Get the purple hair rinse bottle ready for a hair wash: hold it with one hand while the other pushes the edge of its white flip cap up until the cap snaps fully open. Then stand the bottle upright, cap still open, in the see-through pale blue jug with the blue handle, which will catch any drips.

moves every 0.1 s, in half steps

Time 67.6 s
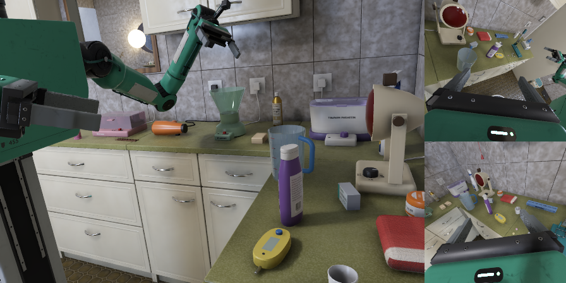C517 R461519355589532533534503406110e347555298 L511504503523554419421462452110e445544577

R497498500 L497498500
R505500504 L504504488500506497500
R517502508498502503500 L513512470501514496500
R530504513498504506500 L525524448501522493500
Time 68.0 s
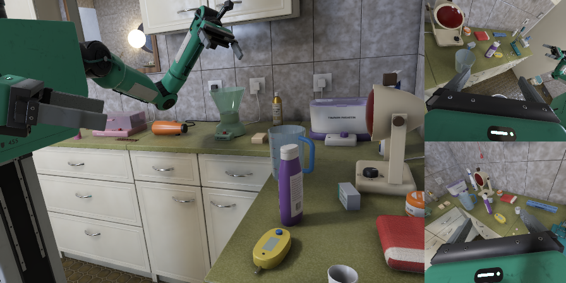C517 R464520356588534532533503406110e351556298 L513506499519554418417463457110e446543577

R542506518497504508500 L534532433501530488500
R551508522497504510500 L541536425501534488500
R554508525496506512500 L540536422501536488500
R556508526494506511500 L539536424500534487500e561468477
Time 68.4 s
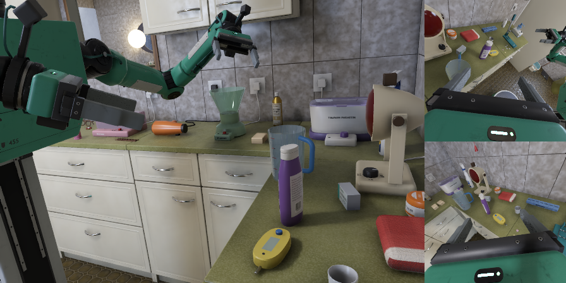C517 R475522361587541528530503405110e369558300 L522514484503554416407471478110e454533577

R556506526494506511500 L539536427501534486500e574502451
R556506526496504512500 L539536427501534486500e583530426
R557508524496506512500 L540536422501534486500
R557508524495506509500 L540538420500534487500
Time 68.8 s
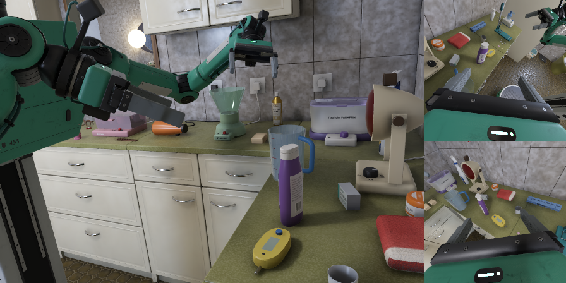C517 R488524366584549523526502403110e388558306 L531523468487555418402480502110e470537564

R556508526495506509500 L540538420501536486500
R556508526496506512500 L540538422503536487500
R556506526496506512500 L540536422503534487500
R553506523495504509500 L539538424501534486500
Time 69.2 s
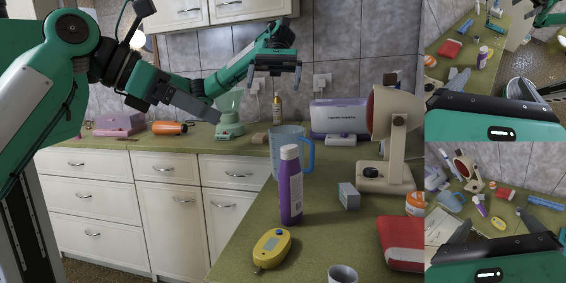C517 R501526372580557519522501402110e404555312 L540531452471558424405488528110e485541542

R547506521495504509500 L538538425501534486500
R538504517497504508500 L534538427503534487500
R527502514498504506500 L528538428503534487500
R517500508 L518542431503534487500
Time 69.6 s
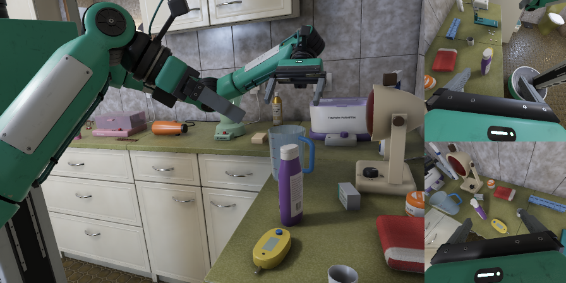C517 R509527375577561515519500402110e413552317 L548540437458562433414496551110e495539522

L512544433501530488500e529472424
L501550430502522491489
L489558426
L480558431500502497488
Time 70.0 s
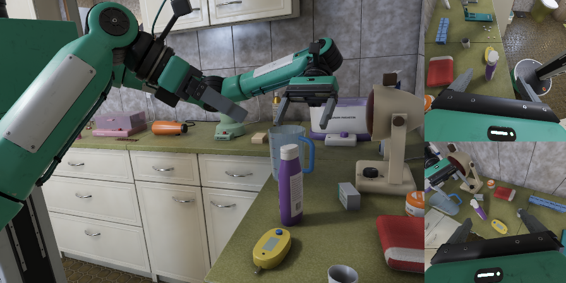C517 R509527376577561515519500402110e414552318 L548552422452564440422500562095e499537508

L477546449
L479526471
L489510489500498500500
hold
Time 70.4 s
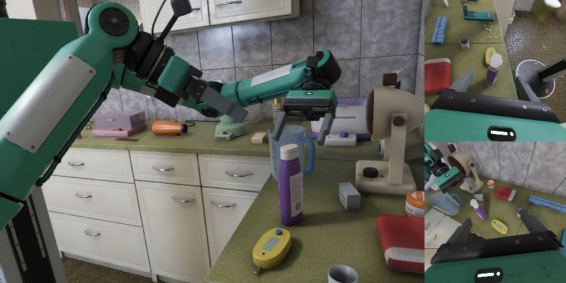C517 R509527376578561515519500402110e414552318 L545557417453564440421500562095e498541505

hold
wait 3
R496496499 L494496501
hold
hold
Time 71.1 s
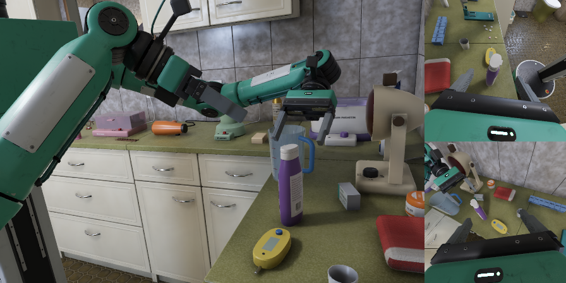C517 R509527375578561515519500402110e414551318 L545557417453564440421500562095e498541505

hold
R497498500 L490512487500500500494
L480528474500500500486
L474542465
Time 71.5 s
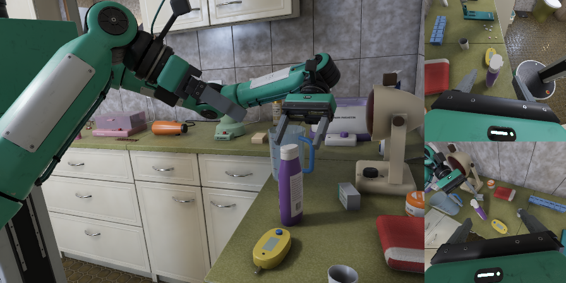C517 R509527375578561515519500402110e414551318 L543560415453564440421500562081e497543504

L473542463500500500493
L475536468
L477530474500500500492
L482522478
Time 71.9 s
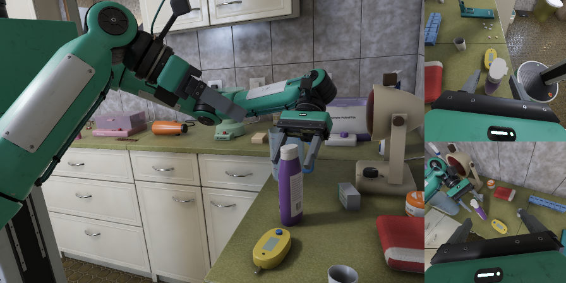C517 R509527375578561515519500402110e414551318 L538568408452564440421500562066e495547502

L484520482
L490510490
L495502496
hold
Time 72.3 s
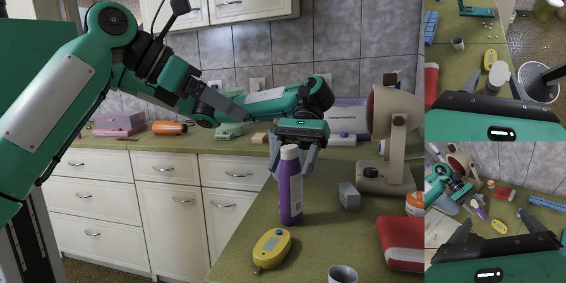C517 R509527375578561515519500402110e414551318 L536571405453564440421500562066e494549501

L497498500500500500460
L497498500500500500460
L497498500500500500460
L497498500501500498460
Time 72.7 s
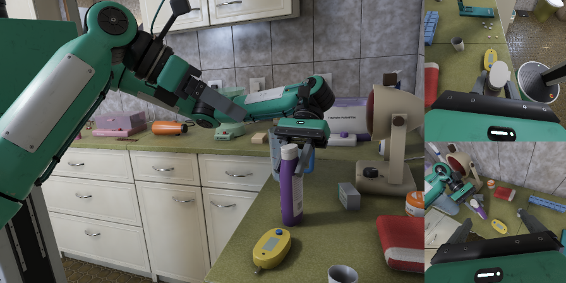C517 R509527375578561515519500402110e414551318 L536571405452564440421500562038e494549500

hold
hold
L497498500498500499500
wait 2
L498474499500492500500
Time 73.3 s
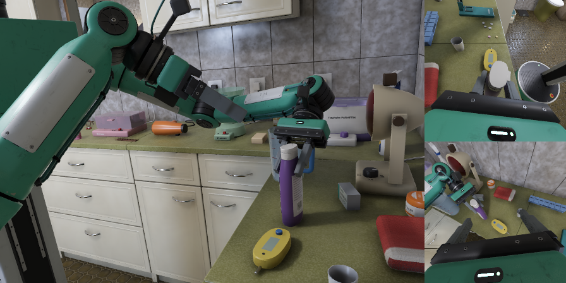C517 R509527375578561515519500402110e414551318 L536571405453564440421500562037e494549501

L498452499500486500500
L498432499498478499500
L497430500498472499500
L498446499500468500500
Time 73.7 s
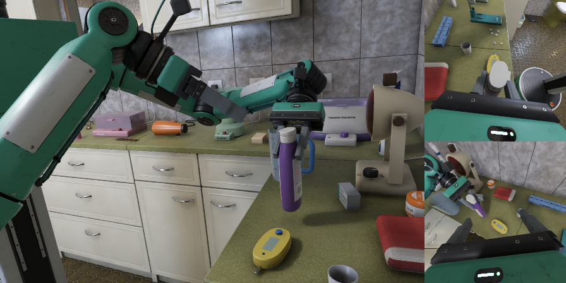C517 R509527375578561515519500402110e414551318 L536560405462565434413500550037e494548506

L501466498499466502500
L501478498497464500500
L501480498498464499500
L500480500500466500500
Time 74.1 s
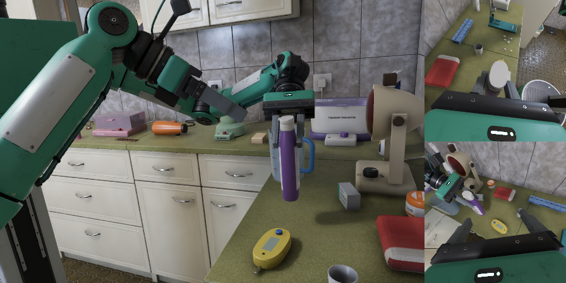C517 R509527375577561515519500402110e414551318 L537555404480564426403501526037e492549514

R500500503 L498480499500466500500e491510515
R512508517 L500480500500466500500
R529520535 L500480500499466502500
R546530551 L502480501497466500500
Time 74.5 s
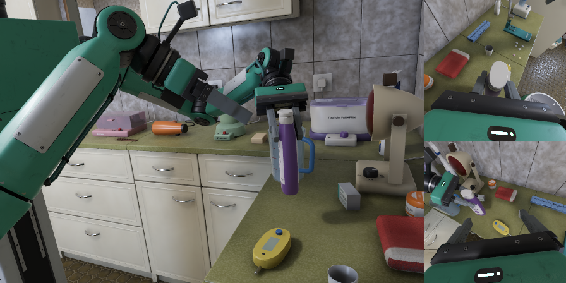C517 R512529379577561515519500402110e416552321 L538551404499564424400500501037e490551518

R557536557 L502482501498468499500
R556532549 L499484502500474500500
R550524534 L497486500500482500500
R544518519 L496490499500490500500
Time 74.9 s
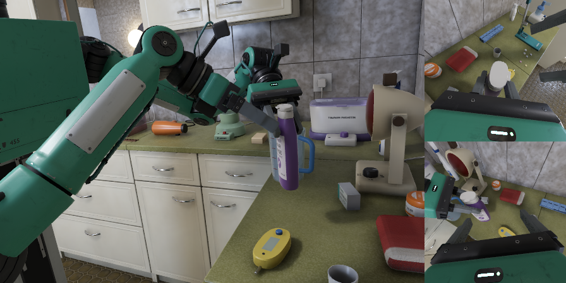C517 R524536389577562515519500402110e423553330 L538548405514564424402500482037e489551520

R537512511
R521506506
L498498499
hold
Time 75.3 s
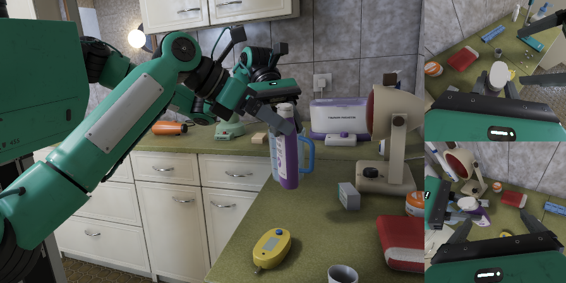C517 R530538391577562515519500402110e426553332 L538548405515564425402500481037e489551520

hold
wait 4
L496498499
hold
hold
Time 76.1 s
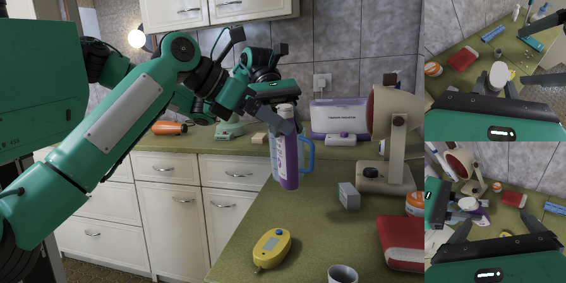C517 R530538391577561515519500402110e426553332 L538549404515564425402500481037e489551520

hold
R508496503
R516494505
R521494506
R518496504
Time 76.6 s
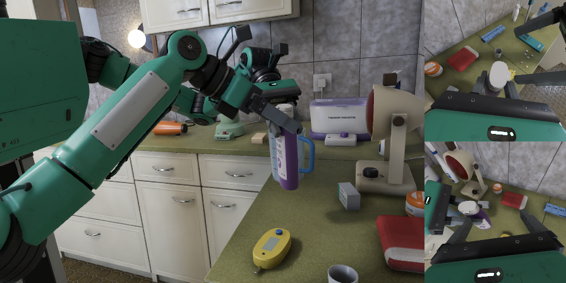C517 R533538391577562515519500402110e428552334 L538549404515564425402500481037e489551520

R512496501
R508494499
R507490498
R501488498
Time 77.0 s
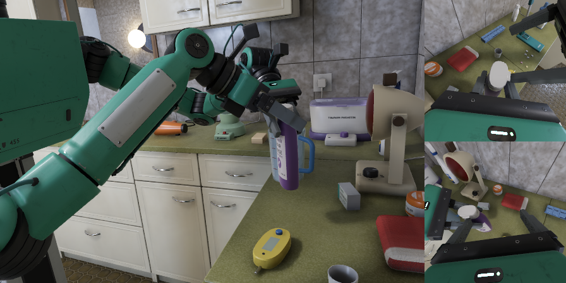C517 R535537392577562516519500402110e429550335 L538548404515564425402500481037e489551520

R498484499
R500482500
R504480501
R507480501
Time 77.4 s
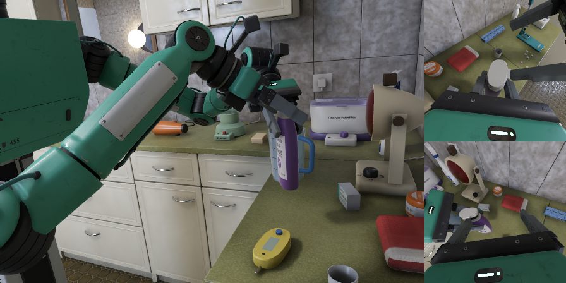C517 R536534392577562515519500402110e431549335 L538549404515564425402500481037e489551520

R510480500
R513482500
R514484501
R517488501
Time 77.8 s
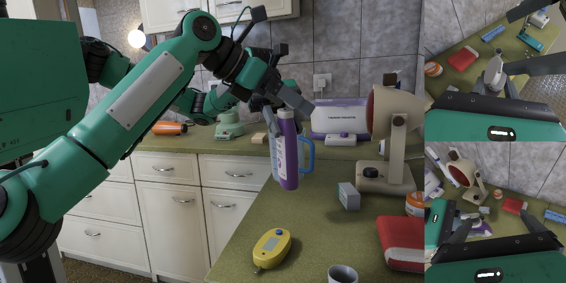C517 R539531392577562515519500402110e433546336 L538549404515564425402500481037e489551520

R519492502
R520498503
R519500502
R517502501
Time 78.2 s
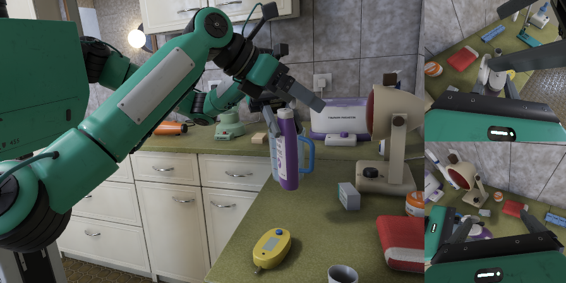C517 R544530393577562516519501402110e436543339 L538549404515564425402500481037e489551520

R516502499498500499500
R513502503
R509500502
R506500499
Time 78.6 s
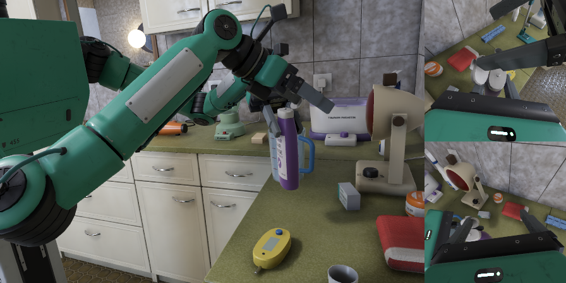C517 R547531393577562515520500402110e437542340 L539549405515564425402500481037e489551520

hold
R501500498
hold
hold
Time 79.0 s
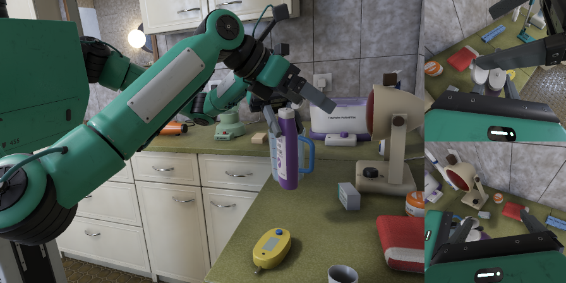C517 R548531393577562516520500402110e437542340 L539549405515564425402499480037e489551520

R480496490
R462490480
R441486469
R430482460 L497492500
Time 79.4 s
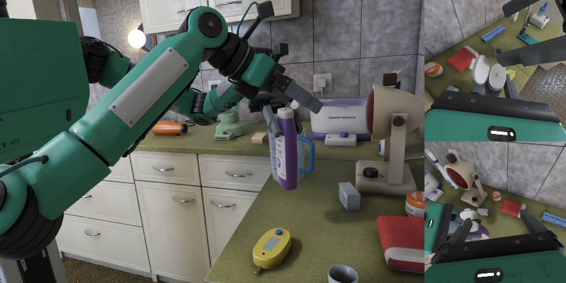C517 R539529389578561515519500402110e434544336 L538548404515564425402500481037e489551520

R427486448 L501482518500496500500
R428488439 L506468541500492500500
R435490437e453516450 L514454564500488500500
R442492437 L518444578500486500500
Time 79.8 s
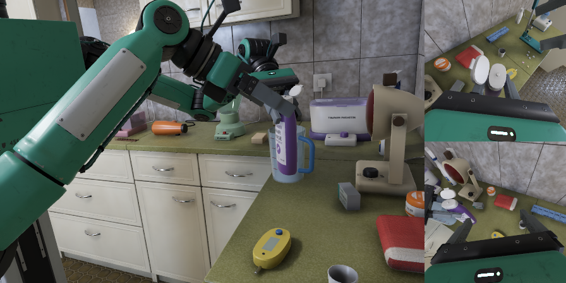C517 R526527377578561515519500402110e424547324 L541542414519564426403500475037e489548526

R457496448 L521442587500484500500
R468496460 L520442589498484499500
R482498478 L521448593498482499500
L522456596500482500500
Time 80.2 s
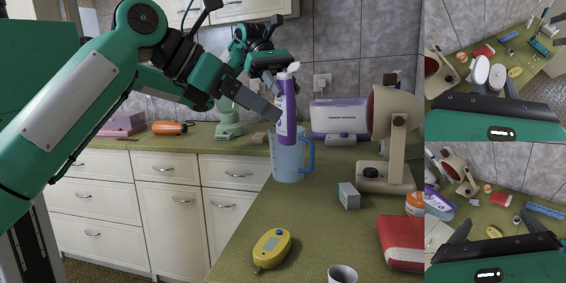C517 R521527370578561515519500402110e417549318 L545531433529563428407500463037e487542539

L524466600500482500500
L524476600500482500500
L524484600498480499500
L520490594500480500500
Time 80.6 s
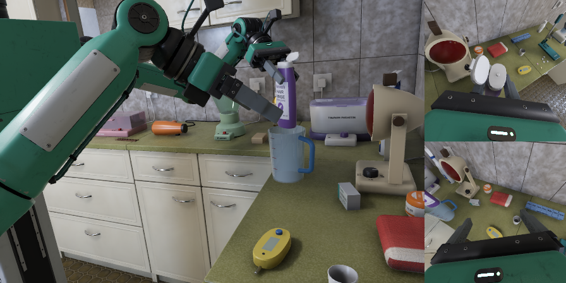C517 R521527370578561515519500402110e417548318 L551527454538563432413499450037e480536554

L515496578500484500500
L511498557500490500500
R497500498 L505498529500494500500
hold
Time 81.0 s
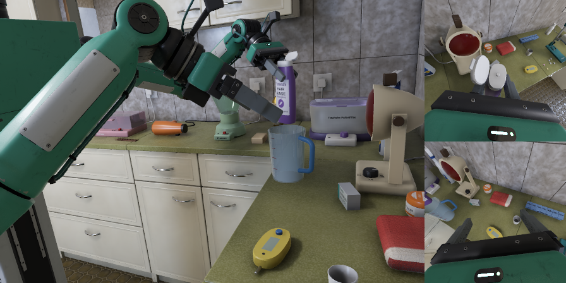C517 R521527370578561515519500402110e417548318 L553527465542563435417499445037e474533562

hold
hold
L500518500
L503542502
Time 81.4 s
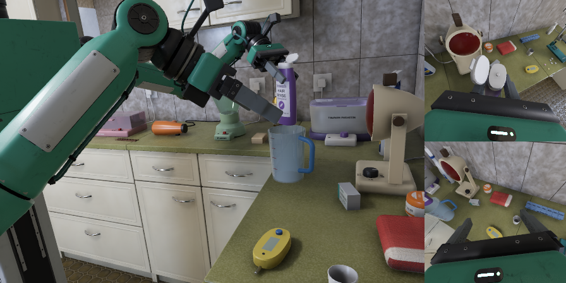C517 R521527370578561515519500402110e417548318 L554530464543563435417499444037e474533562

L502564501
L499574502
L496580499
L496580499500500500500
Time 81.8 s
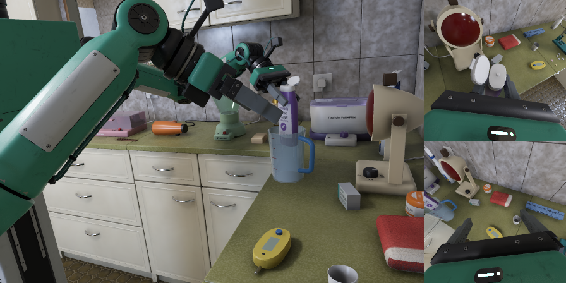C517 R521527370578561515519500402110e417548318 L554546465543563435417499445037e469537564

L497578498
L498578499e483536492
L497570500500500500500
L496560499
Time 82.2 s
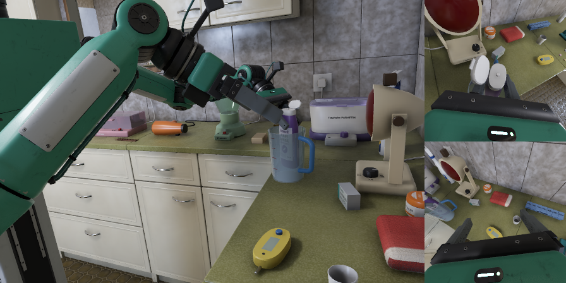C517 R521527370578561515519500402110e417548318 L555562465542563435417499445037e465544564

L496542499
L497526500
L497518500
L497516500
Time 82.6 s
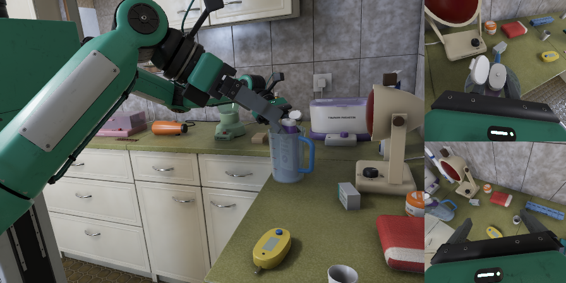C517 R521527370578561515519500402110e417548318 L554569465542563435417499445037e464546564

L496508499
L496500499
hold
hold
L497498498500500500510
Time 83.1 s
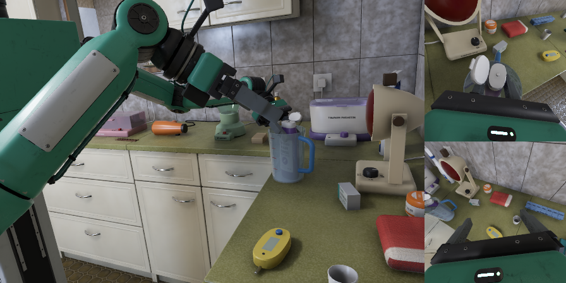C517 R521527370578561515519500402110e417548318 L554570465543563435417499445037e463547564

L497498498500500500508
hold
L497498500
L492492507
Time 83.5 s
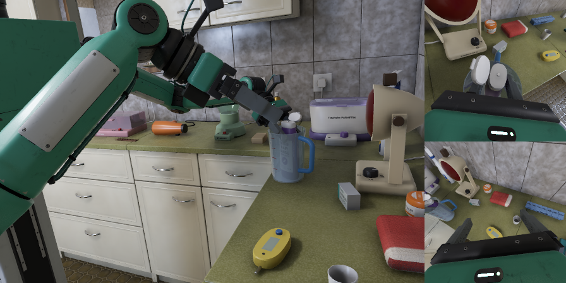C517 R521527370578561515519500402110e417548318 L554570465542563435417499445045e463547564

L484478521
L475464532
L471458541
L468456544500500500514
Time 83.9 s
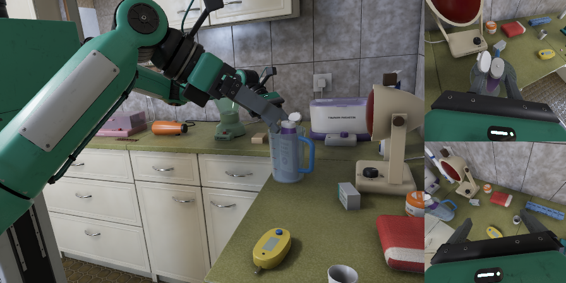C517 R521527370578561515519500402110e417548318 L550563472543563435417499444045e460540570

L469454547
L467454545500502500540
L467454545500502500534
L468456544500500500530e473382545
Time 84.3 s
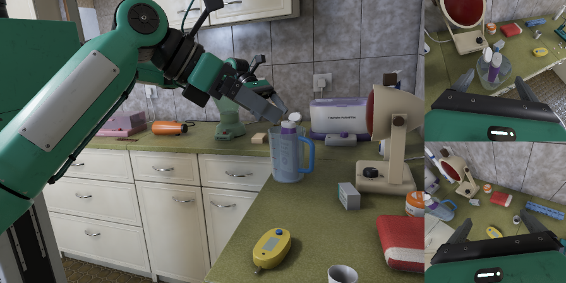C517 R521527370578561515519500402110e417548318 L544554482543563435417499445103e454524581

L470462535499502502500e487330533
L477472523e500312510
L482476519500500500500e498360496
L489482517e492434497
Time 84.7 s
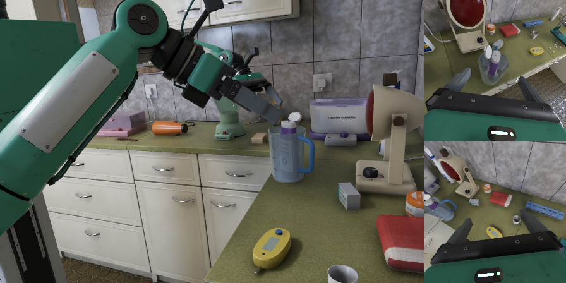C517 R521527369578561515519500402110e417549318 L540548487542563435417499445110e452489584

L491490508e498488499
hold
hold
hold
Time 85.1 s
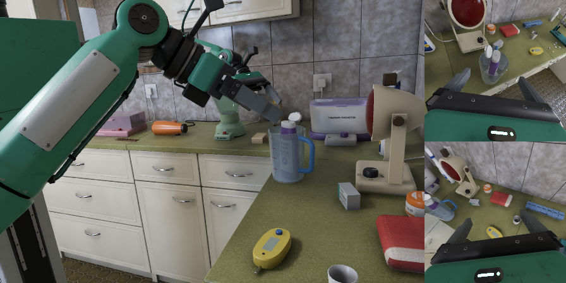C517 R521527370578561515519500402110e417548318 L540548487542563434417499445110e451486584

hold
hold
L494496501
hold
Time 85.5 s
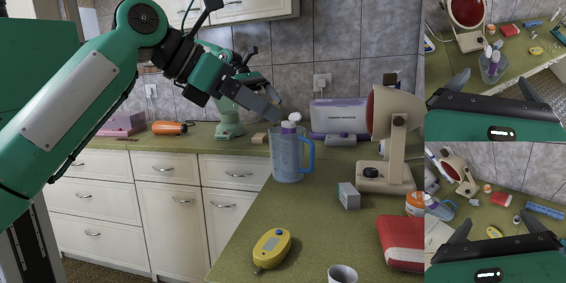C517 R521527370578561515519500402110e417548318 L540548487542563435417499445110e451486584

hold
hold
L496498499
hold
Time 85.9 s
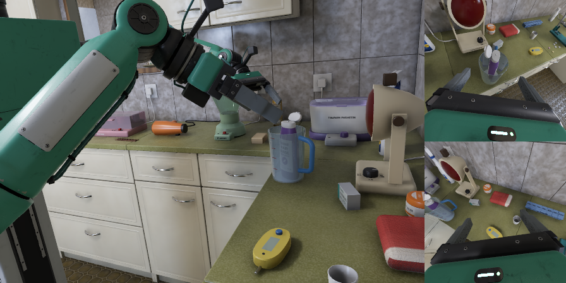C517 R521527370578561515519500402110e417548318 L540548487542563435417499445110e451486584

hold
hold
hold
hold
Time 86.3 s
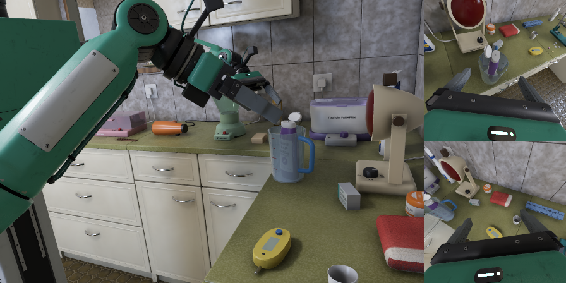C517 R521527370578561515519500402110e417548318 L540548487542563434417499445110e451486584

done
